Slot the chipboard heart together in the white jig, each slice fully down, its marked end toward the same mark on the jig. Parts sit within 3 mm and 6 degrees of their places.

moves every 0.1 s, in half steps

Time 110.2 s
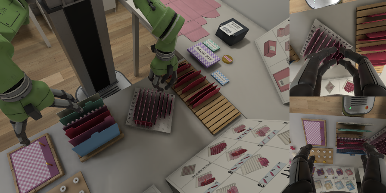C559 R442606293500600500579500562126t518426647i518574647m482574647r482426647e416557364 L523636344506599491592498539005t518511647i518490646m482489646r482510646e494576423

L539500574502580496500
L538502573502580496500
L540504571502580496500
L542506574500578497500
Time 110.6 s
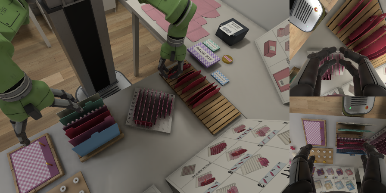C559 R442606293500600500579500562126t518426647i518574647m482574647r482426647e416557364 L533637361501599488596495473006t518511647i518489647m482489646r482511646e493579434

L543508579500578497500
L544508583499578496500
L544510583499574496500
L539520574500560497500
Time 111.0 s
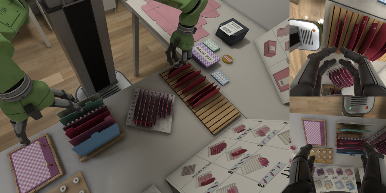C559 R442606293500600500579500562126t518426647i518574647m482574647r482426647e416557364 L542639378497599487568493427006t518511647i518489647m482489646r482511646e491581441

L534530558500544497500
L521534537500526497500
L511532522502510499500
L503522510
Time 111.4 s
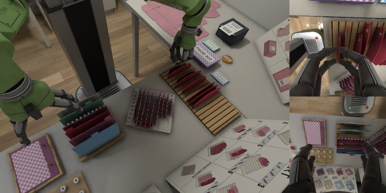C559 R442606293500600500579500562126t518426647i518574647m482574647r482426647e416557364 L546646386495599489555493417006t518511647i518489647m482489646r482511646e491583443

L500508503
L498502501
hold
L498500501
hold
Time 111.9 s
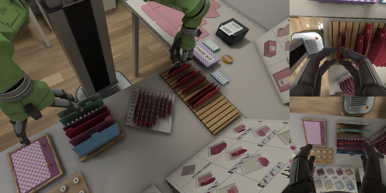C559 R442606293500600500579500562126t518426647i518574647m482574647r482426647e416557364 L546647385495599489555493417006t518511647i518489647m482489646r482511646e491583443

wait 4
L498500501
hold
hold
hold
L499506496
L501512492500502500500
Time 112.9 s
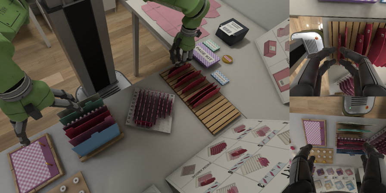C559 R442606293500600500579500562126t518426647i518574647m482574647r482426647e416557364 L546648385495599489555493417006t518511647i518489647m482489646r482511646e491583443

L500510494
L500508500
L495512504
L494514505
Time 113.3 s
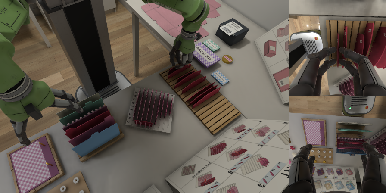C559 R442606293500600500579500562126t518426647i518574647m482574647r482426647e416557364 L546650384495599489554493416006t518511647i518489647m482489646r482511646e491583442

L495512504
Lt500497500i500503500m500502500r500498500
L500502500t500495500i500505500m500504500r500495500
Lt500495500i500505500
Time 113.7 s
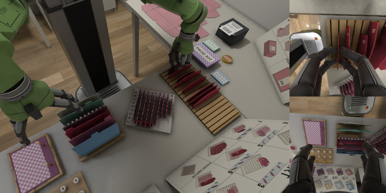C559 R442606293500600500579500562126t518426647i518574647m482574647r482426647e416557364 L546652384495599489554493416003t518510647i518490647m482490646r482510646e491584442

Lt500495500i500505500m500505500r500495500
Lt500494497i500510495m500508496r500492496
Lt500481489i500528483m500526484r500474484
L500500503t500471479i500541467m500540469r500460469
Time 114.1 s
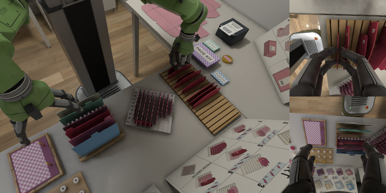C559 R442606293500600500579500562126t518426647i518574647m482574647r482426647e416557364 L546652384495599489554493416000t518506647i518493647m482493646r482507646e491584442

Lt500468476i500544463m500542465r500457464
L500494503t500469477m500541466r500458465
L497482503t500469478r500458466
L497468503r500459467
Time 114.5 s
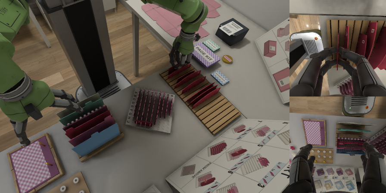C559 R442606293500600500579500562126t518426647i518574647m482574647r482426647e416557364 L546651384495599489554493416000t518505645i518494646m482494645r482505645e491583442

L493452501
L485440497
L474430485500496500500
L464430467498488501500
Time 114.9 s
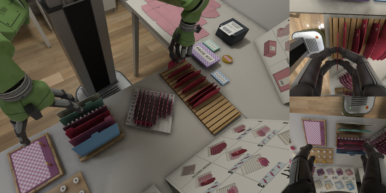C559 R442606293500600500579500562126t518426647i518574647m482574647r482426647e416557364 L543638383496599488555493417000t518505645i518494646m482494645r482505645e490581444

L455452441500462503500
L451476421503436503500
L453490417503424503500
L457494421501420504500
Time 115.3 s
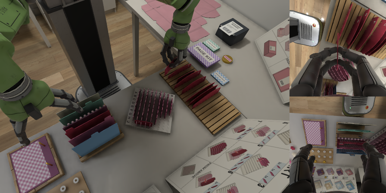C559 R442606293500600500579500562126t518426647i518574647m482574647r482426647e416557364 L533631368500599489584494446000t518505645i518494646m482494645r482505645e491578439

L462494430498418504500
L463494435498418504500
L464494439498418504500
L465496438498416504500
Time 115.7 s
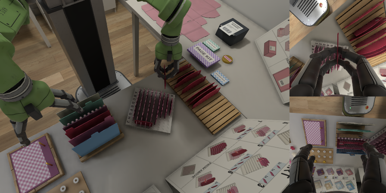C559 R442606293500600500579500562126t518426647i518574647m482574647r482426647e416557364 L525631353504599490600496504000t518505645i518494646m482494645r482505645e493575430

L465498438498416504500e506490445
L465500438498418504500
L464502436497418503500
L464500433497418503500
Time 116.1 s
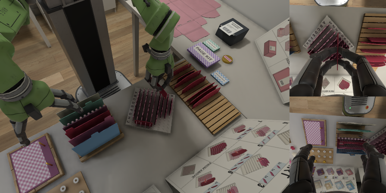C559 R442606293500600500579500562126t518426647i518574647m482574647r482426647e416558364 L519631340507599493583498555000t518505645i518494646m482494645r482505645e494572418

L460502429497418503500
L458502423497422503500
L461504426496434501500
L466504435496450501500
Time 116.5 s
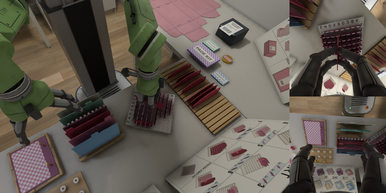C559 R442606293500600500579500562126t518426647i518574647m482574647r482426647e416558364 L510632322510599497534500594000t518505645i518494646m482494645r482505645e493564401

L474514454497470500500
L485520473
L494516492
L498506501
